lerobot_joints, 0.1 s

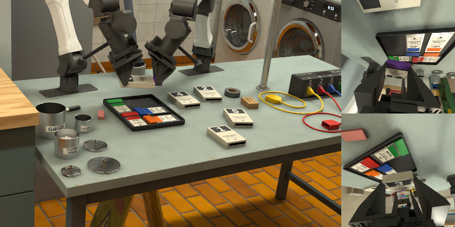R joints 12 -26 131 55 65 -49, 260 -216 100, 22 48 -85, -91 41 0, 70. L joints 53 38 60 67 60 -60, 309 -109 101, -25 -48 -84, 89 -45 -1, 53. Camera 1700 -1182 714, -71 59 -38, 60 79 10
{"right_j1.pos": 11.7, "right_j2.pos": -26.0, "right_j3.pos": 130.9, "right_j4.pos": 54.9, "right_j5.pos": 64.9, "right_j6.pos": -49.3, "right_grip.pos": 93, "left_j1.pos": 52.6, "left_j2.pos": 38.1, "left_j3.pos": 59.7, "left_j4.pos": 66.8, "left_j5.pos": 60.5, "left_j6.pos": -59.8, "left_grip.pos": 70}

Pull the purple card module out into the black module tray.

{"right_j1.pos": 11.3, "right_j2.pos": -26.4, "right_j3.pos": 131.0, "right_j4.pos": 55.1, "right_j5.pos": 64.6, "right_j6.pos": -49.5, "right_grip.pos": 80, "left_j1.pos": 52.6, "left_j2.pos": 38.1, "left_j3.pos": 59.7, "left_j4.pos": 66.7, "left_j5.pos": 60.3, "left_j6.pos": -59.9, "left_grip.pos": 57}
